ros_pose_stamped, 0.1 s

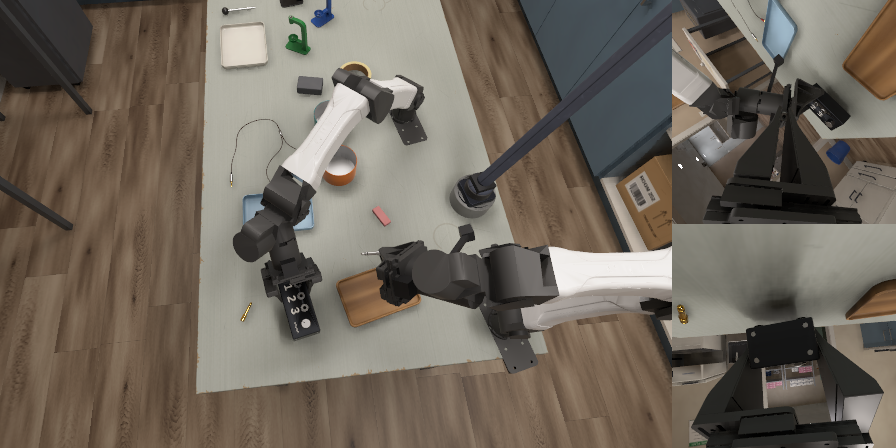R 481 105 47, 2 73 -68, -100 -1 -5, 58. L 302 127 213, 55 -58 -60, 3 73 -68, 8. Camera 466 320 882, -13 -37 -92, -95 31 1
right_pose: {position: {x: 0.4805, y: 0.1051, z: 0.0472}, orientation: {x: -0.660, y: 0.636, z: 0.267, w: 0.297}}
right_gripper: {position: 0.0578}
left_pose: {position: {x: 0.3018, y: 0.1272, z: 0.2133}, orientation: {x: -0.093, y: 0.890, z: -0.353, w: 0.273}}
left_gripper: {position: 0.0077}

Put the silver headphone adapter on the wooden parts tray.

right_pose: {position: {x: 0.4828, y: 0.1106, z: 0.0294}, orientation: {x: -0.652, y: 0.642, z: 0.284, w: 0.288}}
right_gripper: {position: 0.0478}
left_pose: {position: {x: 0.2990, y: 0.1309, z: 0.1960}, orientation: {x: -0.040, y: 0.894, z: -0.321, w: 0.309}}
left_gripper: {position: 0.0028}
